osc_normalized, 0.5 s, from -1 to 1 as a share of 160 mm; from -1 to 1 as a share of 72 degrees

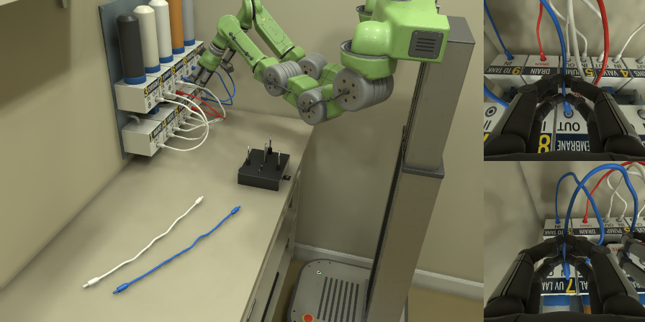R 652 -308 1082, 50 0 -86, 0 100 0, 0, tips 18 -7 148, 18 7 147, -18 8 148, -18 -8 147. L 689 -160 1047, 50 0 -87, 0 100 0, 0, tips 18 6 147, 18 -8 148, -18 -7 147, -18 9 148. Base. Camera 61 1280 1691, 25 -81 -54, -95 -30 1

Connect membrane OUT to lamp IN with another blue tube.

[-0.005, 0.000, 0.002, 0.000, 0.000, 0.000, 0.99, 0.000, 0.000, 0.000, 0.000, 0.000, 0.000, 0.000, 0.000, 0.000, 0.000, 0.000, 0.000, 0.092, 0.062, 0.080, 0.000, 0.000, 0.000, 1.00, 0.000, -0.024, -0.037, 0.000, 0.025, -0.056, 0.000, 0.023, -0.055, 0.000, -0.025, -0.056, -0.002, -0.001, 0.000]
